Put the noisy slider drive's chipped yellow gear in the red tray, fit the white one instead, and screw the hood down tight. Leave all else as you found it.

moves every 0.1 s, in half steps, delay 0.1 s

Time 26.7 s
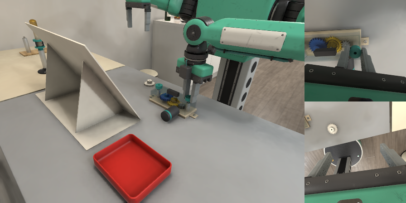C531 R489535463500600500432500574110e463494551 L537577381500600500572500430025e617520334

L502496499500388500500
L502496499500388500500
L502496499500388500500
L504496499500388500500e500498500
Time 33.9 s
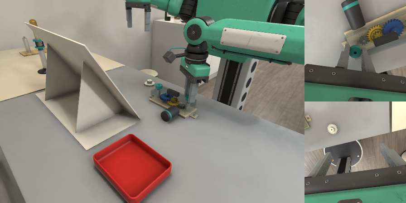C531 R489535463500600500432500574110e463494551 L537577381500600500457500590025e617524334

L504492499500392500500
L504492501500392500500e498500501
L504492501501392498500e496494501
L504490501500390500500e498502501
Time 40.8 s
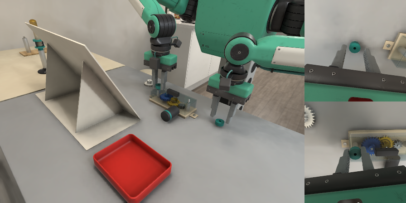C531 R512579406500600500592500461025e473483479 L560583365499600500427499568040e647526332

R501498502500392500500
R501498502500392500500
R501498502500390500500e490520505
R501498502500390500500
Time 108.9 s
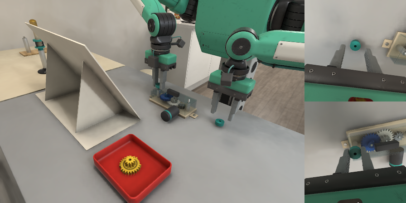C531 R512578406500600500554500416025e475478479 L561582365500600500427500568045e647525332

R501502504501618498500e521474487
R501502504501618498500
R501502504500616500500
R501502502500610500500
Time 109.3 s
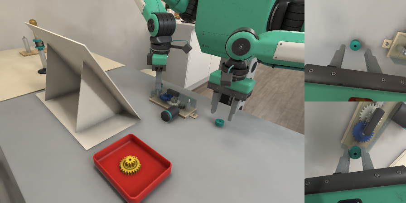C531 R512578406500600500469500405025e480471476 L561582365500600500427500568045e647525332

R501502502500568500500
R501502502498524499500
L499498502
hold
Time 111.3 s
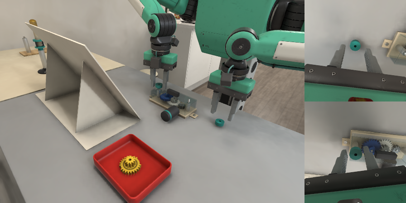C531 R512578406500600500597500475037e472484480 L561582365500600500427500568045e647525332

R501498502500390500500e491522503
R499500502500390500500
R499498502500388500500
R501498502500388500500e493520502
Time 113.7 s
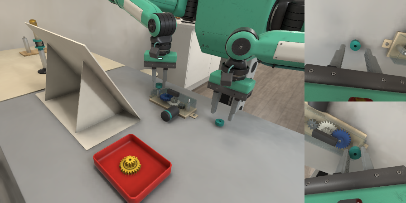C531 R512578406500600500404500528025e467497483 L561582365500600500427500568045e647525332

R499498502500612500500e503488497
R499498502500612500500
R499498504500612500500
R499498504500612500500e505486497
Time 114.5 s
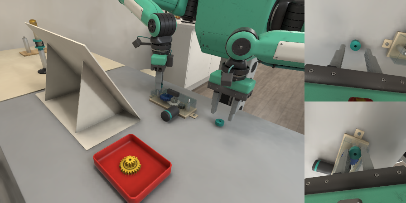C531 R512578406500600500540500592025e469491482 L561582365500600500427500568045e647525332

R499498504500612500500
R499498504500612500500e507484496
R499500504500612500500
R499500504500612500500
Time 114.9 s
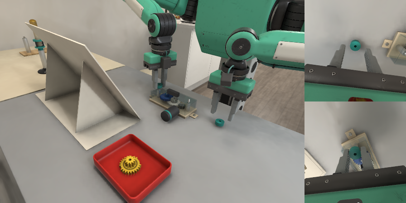C531 R512578406500600500595500531025e470487481 L561582365500600500427500568045e647525332

R499500504500610500500e510478495
R499500504500612500500
R499500504500612500500
R499500504500612500500
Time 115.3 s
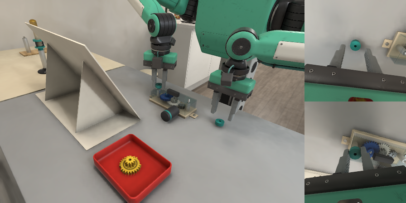C531 R512578406500600500586500449025e472483480 L561582365500600500427500568045e647525332

R499500504500612500500e515472492
R499500504500610500500
R499500504500612500500
R499500504500612500500
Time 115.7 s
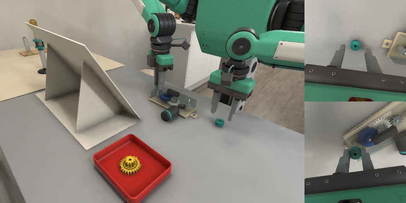C531 R512578406500600500519500402025e476477478 L561582365500600500427500568045e647525332

R499500504500610500500
R499500504500612500500
R499500504500604500500e525470487
R499500504500564500500
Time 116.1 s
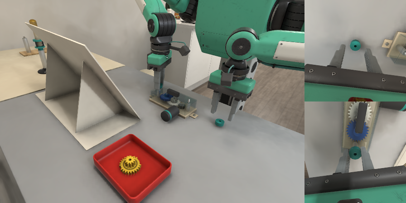C531 R512578406500600500441500419025e481470476 L561582365500600500427500568045e647525332

R499500504500522500500
hold
hold
R499498504500500500512
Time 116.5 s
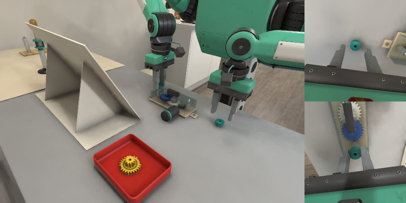C531 R512578406500600500433500426025e482469476 L561582365500600500427500568045e647525331

hold
hold
hold
R502498501500492500500
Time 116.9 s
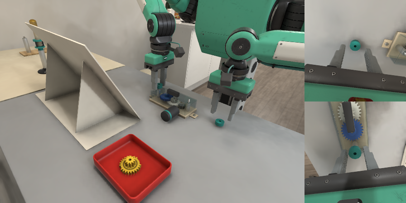C531 R512578406500600500433500426037e482469476 L560582365500600500427500568045e647525332

R502500501500452500500
R499500502500410500500
R499498504500392500500
R499498504499390502500
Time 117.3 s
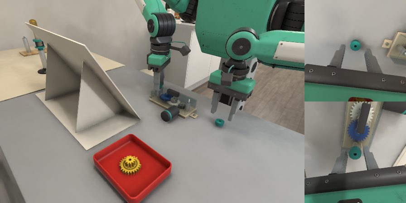C531 R512578406500600501483501401037e478474477 L561582365500600500427500568045e647525332

R501500502498390499500
R502498501500388500500e484528505
R501498502500388500500
R501498502500388500500
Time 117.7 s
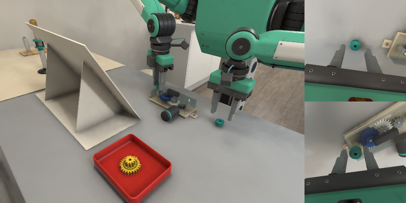C531 R512578406500600501563500422037e474480479 L561582365500600500427500568045e647525332

R501500502498390499500e486528506
R499498502498390499500
R499498502499388502500
R501498502499388502500e491522501
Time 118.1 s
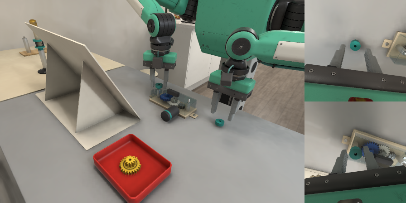C531 R512578406500600500600500495037e471486481 L561582365500600500427500568045e647525332

R501500502500390500500
R501498502500390500500
R499500504500390500500e493520504
R499498502500388500500
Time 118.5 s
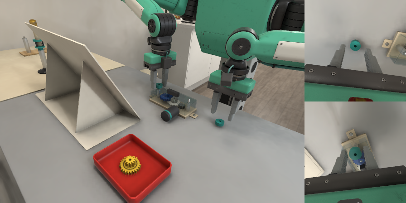C531 R512578406500600500571500571037e469490482 L561582365500600500427500568045e647525332

R501498502500388500500
R501500502500388500500e496516501
R501500502500388500500
R501498502500388500500
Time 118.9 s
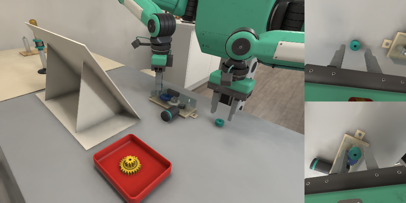C531 R512578406500600500493500600037e468493482 L561582365500600500427500568045e647525332

R499498502500390500500e496516501
R499498502500388500500
R499498502500390500500
R501498502500390500500e498510499
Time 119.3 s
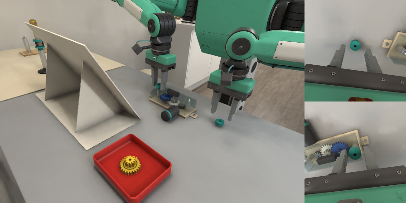C531 R512578406500600500421500561037e467497483 L561582365500600500427500568045e647525332

R501498502499388502500
R501498502499396502500
R501500504500436500500
R499500502500478500463
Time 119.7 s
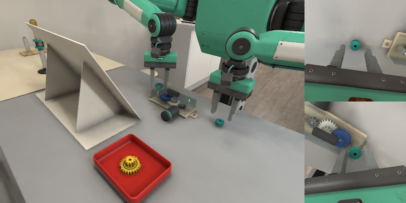C531 R512578406500600500400500496037e466499483 L561582365500600500427500568045e647525332

R499498502500496500500
R499498502
hold
R499498502500508500500
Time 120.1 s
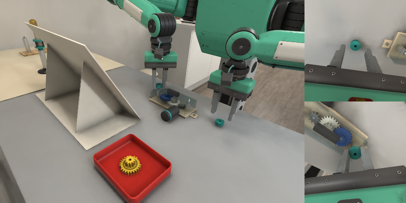C531 R512578406500600500400500494025e466499483 L561582365500600500427500568045e647525332

R499498502500548500500
R499498502500590500500e503488497
R499498502500610500500
R499498502500614500500
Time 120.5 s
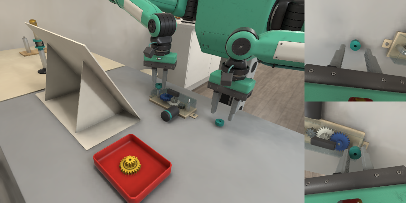C531 R512578406500600500412500548025e467497483 L561582365500600500427500568045e647525332

R499498502500612500500e506486495
R498498501500612500500
R498498501500614500500
R497498503500612500500
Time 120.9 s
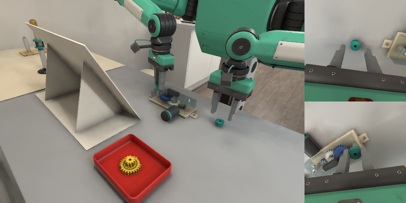C531 R513578406500600500477500597025e468494482 L561582365500600500427500568045e647525332

R497498503500612500500e505484497
R497498503500614500500
R497498503500612500500
R497498503500612500500e508482494
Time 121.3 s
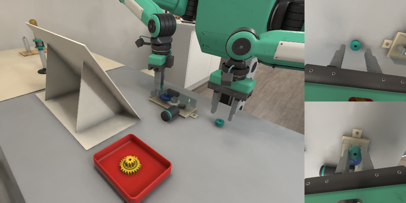C531 R513578406500600500558500582025e469491481 L561582364500600500427500568045e647525332

R499498504500612500500
R499498504500614500500
R498498506500614500500
R498498506500612500500e510480495
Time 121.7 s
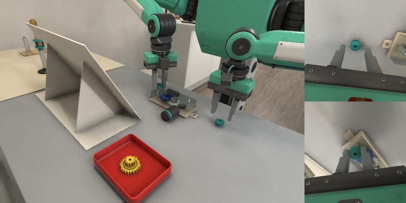C531 R512578406500600500599500510025e470487481 L561582365500600500427500568045e647525332

R498498506500612500500
R499498504500612500500
R499498504500612500500
R501498504500612500500e516472490
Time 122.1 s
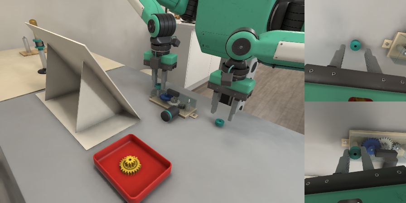C531 R512578406500600500573500432025e473482480 L561582365500600500427500568045e647525331

R501498504500610500500
R501498504500610500500
R501498504500612500500
R501498504500612500500
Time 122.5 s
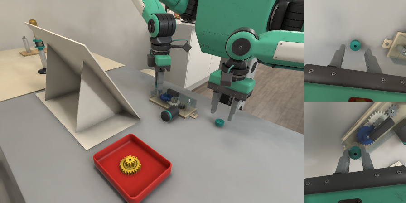C531 R512578406500600500498500400025e476476478 L561582365500600500427500568045e647525332

R501498504500610500500e522470488
R499498504500604500500
R499498502500564500500
R499498502500522500500
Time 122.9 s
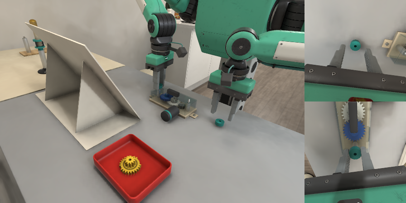C531 R512578406500600500435500424025e481470476 L561582365500600500427500568045e647525332

hold
hold
R499498502500500500512
hold
hold
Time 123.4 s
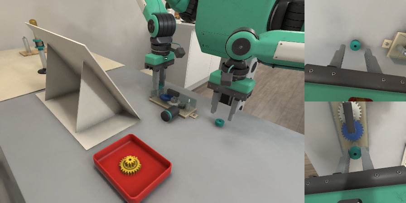C531 R512578406500600500433500426037e481470476 L561582365500600500427500568045e647525332

hold
R501498502498492499500
R501498502498454499500
R501500504500412500500
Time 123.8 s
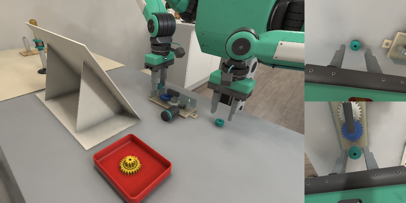C531 R512578406500600500439500421037e480471477 L561582365500600500427500568045e647525332

R499500504500392500500
R499498502500388500500
R501498502499388502500e484528505
R501498502499388502500
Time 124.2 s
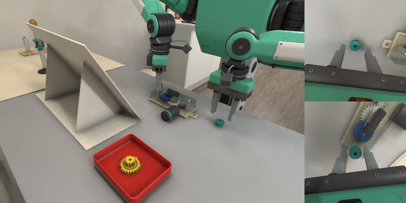C531 R512578406500600500514500401037e475478479 L560582365500600500427500568045e647525332

R501498502500390500500
R499500502500390500500e486526506
R499500502500388500500
R501498502500388500500
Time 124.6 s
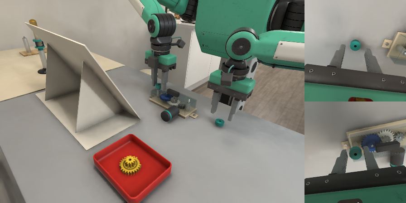C531 R512578406500600500584500445037e472484480 L561582365500600500427500568045e647525332

R501498502500390500500
R501498502498388499500e493520502
R499498502500388500500
R499498504500388500500
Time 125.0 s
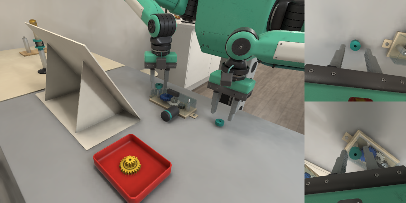C531 R512578406500600500596500527037e470488481 L561582365500600500427500568045e647525332

R501500502500390500500
R501498502500390500500e496514501
R501500502500388500500
R499498502498388499500
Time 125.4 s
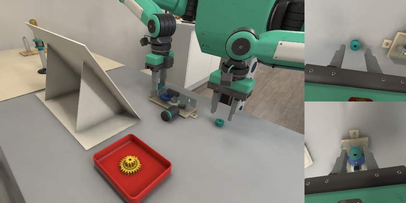C531 R512578406500600500544500590037e468492482 L561582365500600500427500568045e647525332

R499498502500390500500
R501498502500388500500e496514501
R501500502500388500500
R499498502499388502500
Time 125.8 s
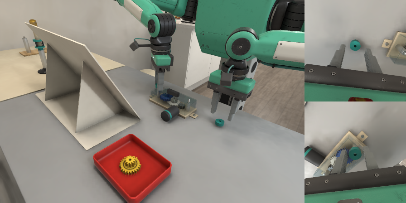C531 R512578406500600500462500593037e467495482 L561582365500600500427500568045e647525332

R499498502500390500500e498512499
R501498502500388500500
R501498502500388500500
R501500504500396500500
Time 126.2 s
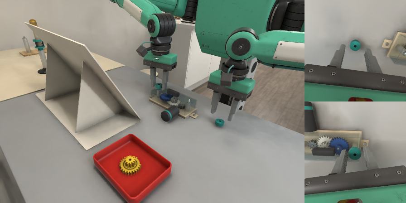C531 R512578406500600500406500533037e466498483 L561582365500600500427500568045e647525332

R499500502500434500500e501504496
R501498502500478500463
hold
hold
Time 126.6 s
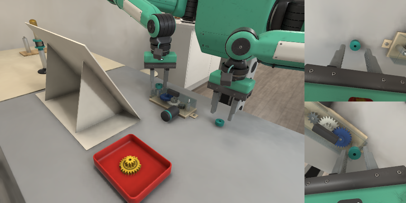C531 R512578406500600500400500494025e466498483 L561582365500600500427500568045e647525332

R499498502
R499498502499508502500
R499498502499546502500
R499498502500588500500
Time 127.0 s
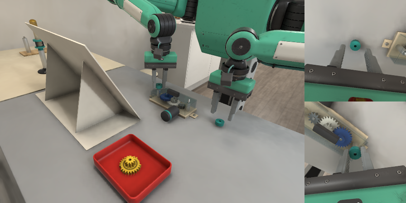C531 R512578406500600500400500501025e466498483 L561582365500600500427500568045e647525332

R499498502500608500500
R499498502500612500500e502488499
R499498502500612500500
R499498502500612500500
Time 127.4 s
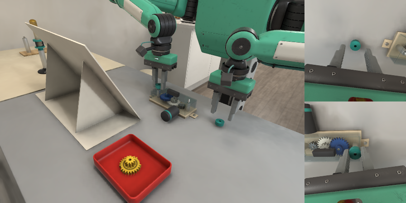C531 R512578406500600500432500573025e467496482 L561582365500600500427500568045e647525332

R498498501500610500500e506484495
R497498503500612500500
R497498503500612500500
R497498503500612500500
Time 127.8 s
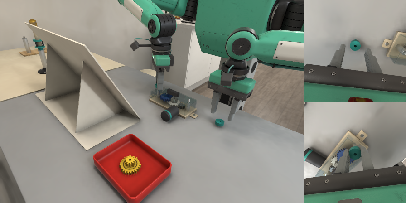C531 R513578406500600500509500600025e468493482 L561582365500600500427500568045e647525332

R499498504500612500500e505484497
R499498504500612500500
R499498504500612500500
R499498504500612500500e508482494
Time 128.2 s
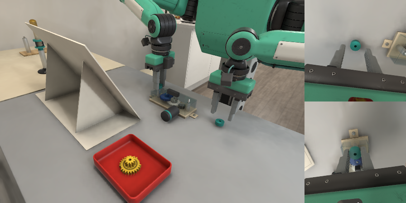C531 R512578406500600500581500559025e469490481 L561582365500600500427500568045e647525332

R499498504500610500500
R499498504500612500500
R499498504500612500500e510480495
R499498504500612500500
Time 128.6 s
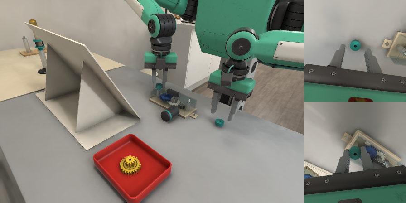C531 R512578406500600500598500478025e471485480 L561582365500600500427500568045e647525332

R499498504500610500500
R499498504500612500500e513476491
R499498504500612500500
R501498504500612500500
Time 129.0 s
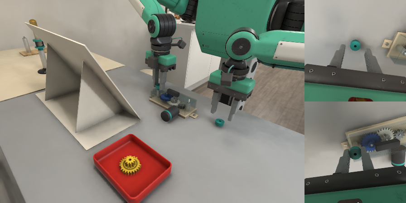C531 R512578406500600500549500413025e474480479 L561582365500600500427500568045e647525332

R501498504500612500500
R501498504498610499500e520472489
R499498504498610499500
R499498504500604500500
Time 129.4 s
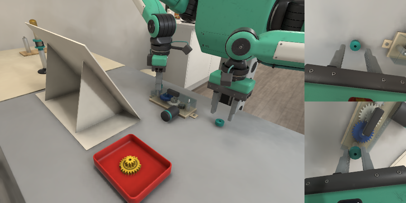C531 R512578406500600500467500406025e478473477 L561582365500600500427500568045e647525332

R499498502500566500500
hold
hold
hold
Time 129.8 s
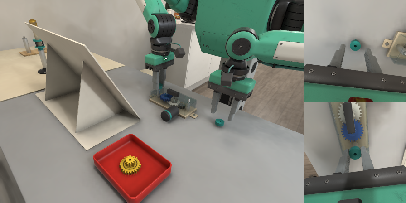C531 R512578406500600500433500426025e480471476 L561582365500600500427500568045e647525332

R499498502500500500512
hold
hold
hold
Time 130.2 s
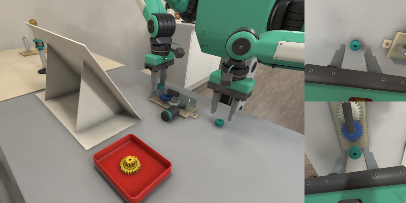C531 R512578406500600500433500426037e480471476 L561582365500600500427500568045e647525332

R501498504500474500500
R501498504500428500500
R499500502500398500500
R499500502498388499500
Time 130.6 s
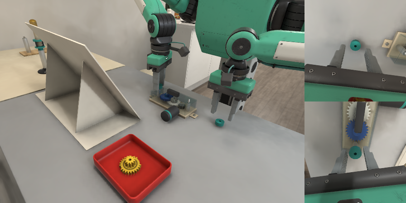C531 R512578406500600501473501404037e477475477 L561582365500600500427500568045e647525332

R501498502498388499500e483528507
R501498502499388502500
R501498502499386502500
R501500502500386500500
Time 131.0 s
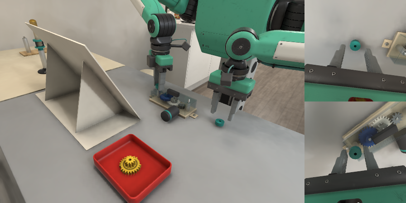C531 R512578406500600500555500417037e473481479 L561582365500600500427500568045e647525332

R499500502500388500500e489526503
R499498502500388500500
R501498502500386500500
R501498502500388500500
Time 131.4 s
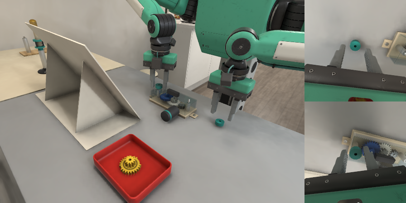C531 R512578406500600500599500487037e471487480 L561582365500600500427500568045e647525332

R501498504500388500500e493518504
R499498502500388500500
R499498502498386499500
R499500502498388499500e493518504
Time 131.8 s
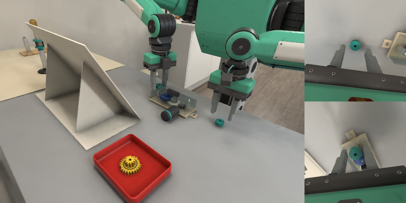C531 R512578406500600500574500567037e469491482 L561582365500600500427500568045e647525331

R501500502500388500500
R501498502500386500500
R501498502500388500500
R501500502500388500500e496516501
